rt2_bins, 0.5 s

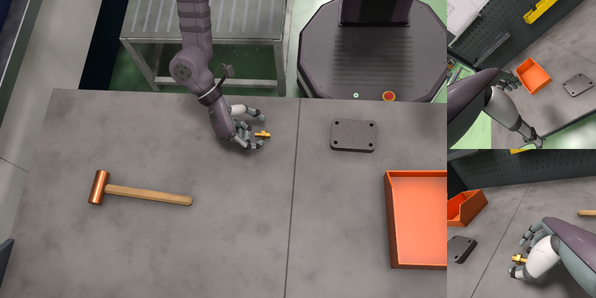R 612 -343 43, -9 70 -71, 99 0 -13, 29, tips 15 10 140, 15 73 141, 7 35 80, -9 32 70, -22 32 63. L 525 71 274, 0 0 -100, -100 0 0, 114, tips 15 24 137, 21 -109 141, 4 -109 140, -13 -110 136, -28 -111 118. Camera 1043 -202 1068, -34 -21 -92, -13 98 -17

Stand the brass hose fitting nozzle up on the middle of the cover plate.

0 128 128 128 128 128 128 191 128 128 128 128 128 128 128 128 128 128 128 128 128 128 128 128 128 128 128 128 128 0 128 128 128 128 128 128 128 128 128 128 128 128 128 128 128
